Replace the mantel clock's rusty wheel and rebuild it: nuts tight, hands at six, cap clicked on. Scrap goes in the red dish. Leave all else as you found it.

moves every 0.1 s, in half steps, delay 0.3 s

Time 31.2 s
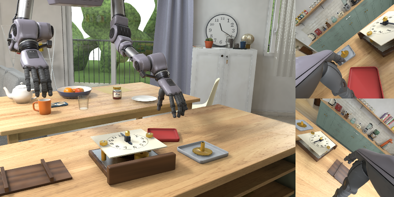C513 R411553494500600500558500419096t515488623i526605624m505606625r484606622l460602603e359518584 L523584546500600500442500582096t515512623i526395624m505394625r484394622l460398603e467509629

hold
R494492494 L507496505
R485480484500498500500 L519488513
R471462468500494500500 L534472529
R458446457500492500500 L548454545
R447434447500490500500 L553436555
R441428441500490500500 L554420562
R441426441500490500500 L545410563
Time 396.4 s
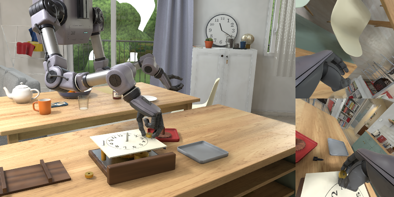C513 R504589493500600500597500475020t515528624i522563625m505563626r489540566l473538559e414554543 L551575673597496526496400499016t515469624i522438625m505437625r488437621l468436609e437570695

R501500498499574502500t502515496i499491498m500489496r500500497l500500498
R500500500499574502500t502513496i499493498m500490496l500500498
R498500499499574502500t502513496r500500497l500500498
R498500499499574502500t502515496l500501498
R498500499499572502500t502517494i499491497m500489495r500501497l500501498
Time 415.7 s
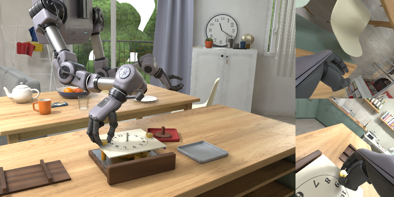C513 R466588472500600500418500443017t515530624i522562625m505563625r488543556l472540551e426546541 L551575673597496526496400499016t515469624i522438625m505437625r488437621l468436609e437570695

R501498498500488500500t500503500i500498500m500499500
R501498498500452500500t500499500i500501500m500501500
R501498498501414498500
R497502501500394500500t500499500i500501500m500501500
R497502501500386500500i500502500m500501500
R497500501500388500500t500498500i500504500m500503500
R500498500501388498500t500497499m500503500
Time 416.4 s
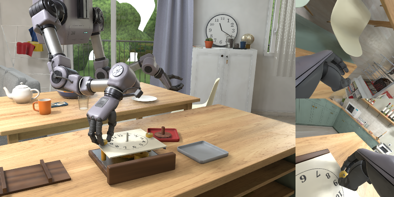C513 R466588472500600500456500410022t516527625i522563626m505564625r488543556l472540551e412554542 L551575673597496526496400499016t515469624i522438625m505437625r488437621l468436609e437570695

R500500500501388498500
R497500501501388498500
R497500501501384498500t500501500i500501500r500498503l500499503
R499500502503386499500r500499505l501498505
R500500500503394499500r500499505l501498506
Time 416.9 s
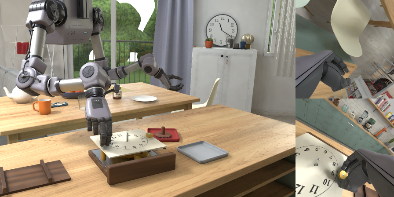C513 R466588472499600499552500414028t516524624i522567626m505567625r488543556l472540551e382551532 L551575673597496525496400499016t515469624i522438625m505437625r488437621l468436609e437570695

R499500497503398499500r500499505l500499505
R497500497503398499500r500499505l500500504
R499498497503400499500r500499504
R501496498503404499500m500501500l500500501
R502498501503410499500r500499501
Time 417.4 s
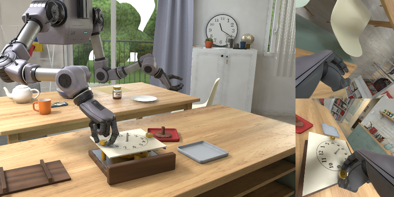C513 R465589472498600499600501492027t516525624i522568626m505567625r489541563l473538558e375535518 L551575673597496526496400499016t515469624i522438625m505437625r488437621l468436609e437570695

R502498501503414499500
R500500500502420501500
R501498503502442501500
hold
R497502503501494503500
